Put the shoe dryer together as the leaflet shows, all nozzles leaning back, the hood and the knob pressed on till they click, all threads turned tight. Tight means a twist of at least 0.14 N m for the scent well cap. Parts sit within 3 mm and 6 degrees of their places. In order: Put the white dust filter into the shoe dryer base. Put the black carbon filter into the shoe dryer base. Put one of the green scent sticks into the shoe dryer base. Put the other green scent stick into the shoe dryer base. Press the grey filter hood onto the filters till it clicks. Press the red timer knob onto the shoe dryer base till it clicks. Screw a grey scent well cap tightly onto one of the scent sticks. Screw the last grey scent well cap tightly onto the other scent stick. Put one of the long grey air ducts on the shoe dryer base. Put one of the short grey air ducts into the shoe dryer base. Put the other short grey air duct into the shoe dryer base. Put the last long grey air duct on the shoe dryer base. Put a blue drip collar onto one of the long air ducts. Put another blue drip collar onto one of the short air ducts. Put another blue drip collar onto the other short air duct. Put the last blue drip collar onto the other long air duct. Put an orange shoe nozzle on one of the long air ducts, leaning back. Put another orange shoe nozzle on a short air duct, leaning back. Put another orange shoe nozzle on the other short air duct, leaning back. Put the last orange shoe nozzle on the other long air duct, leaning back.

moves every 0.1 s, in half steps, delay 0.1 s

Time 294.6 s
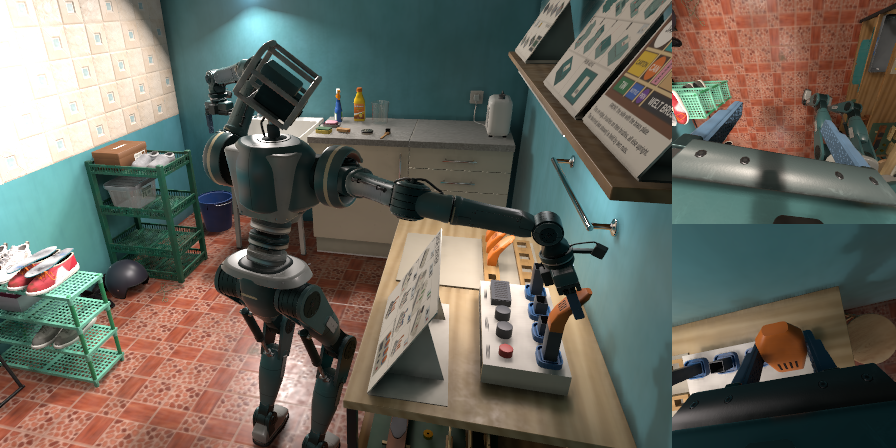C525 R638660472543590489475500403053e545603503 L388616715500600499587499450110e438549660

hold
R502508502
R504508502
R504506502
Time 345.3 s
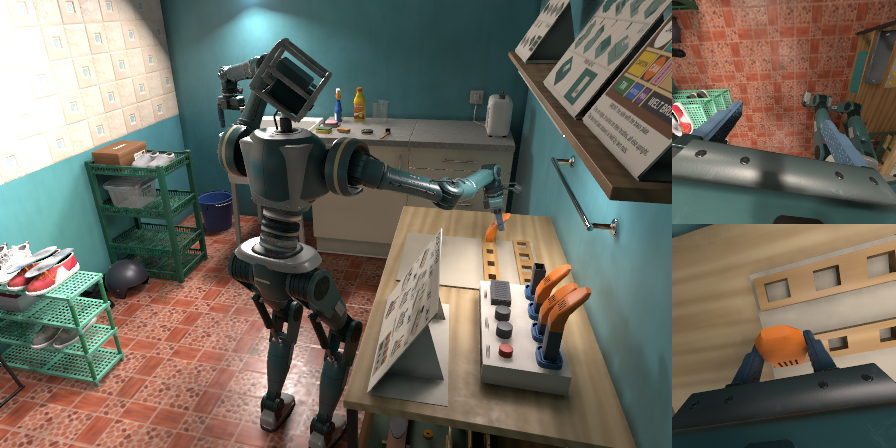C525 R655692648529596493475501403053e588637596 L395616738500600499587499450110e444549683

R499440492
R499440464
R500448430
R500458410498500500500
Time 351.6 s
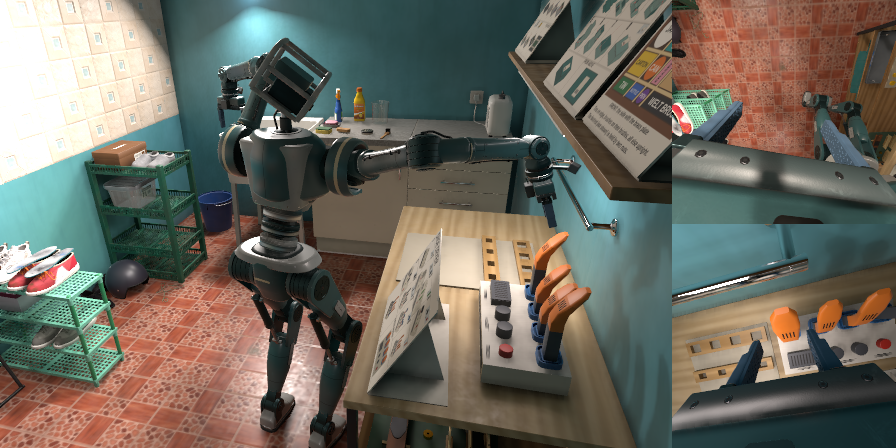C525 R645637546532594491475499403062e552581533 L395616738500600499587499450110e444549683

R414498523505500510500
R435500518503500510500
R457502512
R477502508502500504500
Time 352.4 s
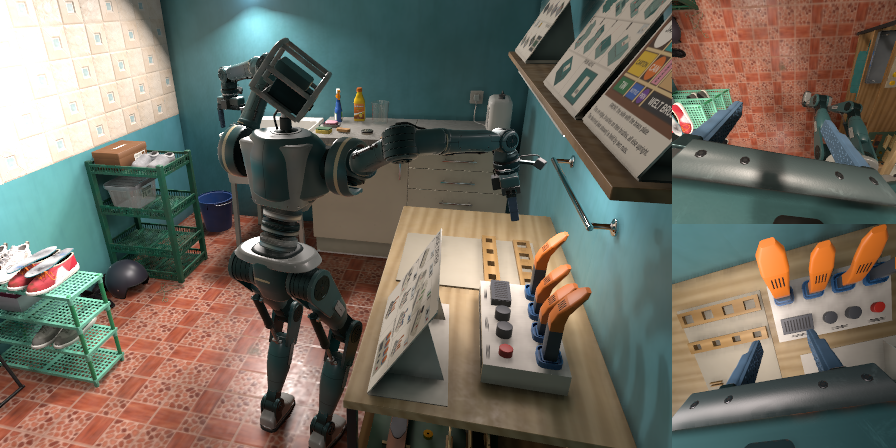C525 R627636551525597494475500403062e541577530 L395616738500600499587499450110e445549683

hold
hold
hold
hold
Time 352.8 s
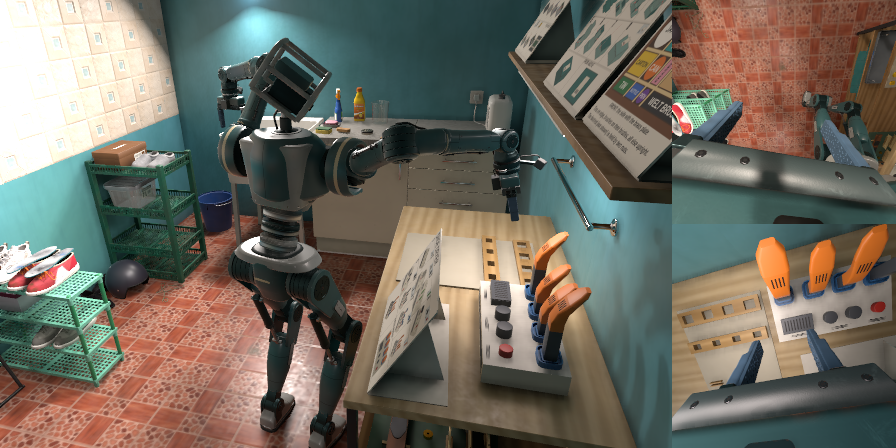C525 R627636551525597494475500403062e541577530 L395616738500600499587499450110e444549683

hold
hold
hold
hold
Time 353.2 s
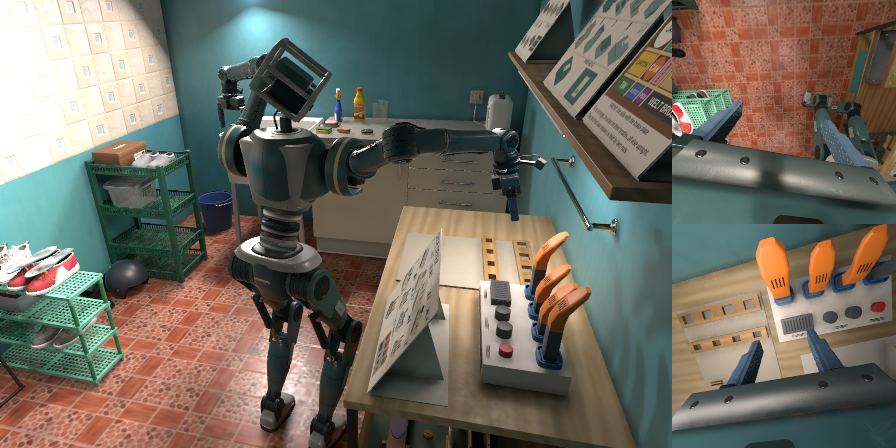C525 R627636551525597494475500403062e541577530 L395616738500600499587499450110e444549683

done
